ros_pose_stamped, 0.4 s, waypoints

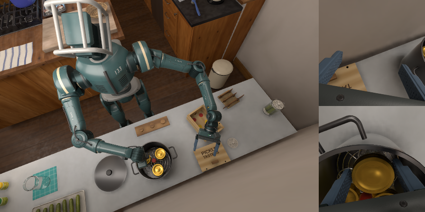R 522 2 144, 0 -1 -100, -100 9 0, 72. L 620 351 239, 65 -48 -59, -58 -81 1, 100. Base. Camera 670 124 1130, -42 9 -90, 35 93 -7
right_pose: {position: {x: 0.5219, y: 0.0018, z: 0.1444}, orientation: {x: 0.674, y: -0.739, z: 0.003, w: 0.005}}
right_gripper: {position: 0.0718}
left_pose: {position: {x: 0.6204, y: 0.3505, z: 0.2394}, orientation: {x: 0.848, y: -0.270, z: 0.431, w: 0.146}}
left_gripper: {position: 0.0998}
base: {forward: 0.0000, left: 0.0000, turn_left: 0.000}

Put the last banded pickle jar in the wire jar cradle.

right_pose: {position: {x: 0.5220, y: 0.0024, z: 0.1151}, orientation: {x: 0.674, y: -0.739, z: 0.003, w: 0.004}}
right_gripper: {position: 0.0597}
left_pose: {position: {x: 0.6199, y: 0.3497, z: 0.2399}, orientation: {x: 0.848, y: -0.270, z: 0.432, w: 0.145}}
base: {forward: 0.0000, left: 0.0009, turn_left: 0.000}
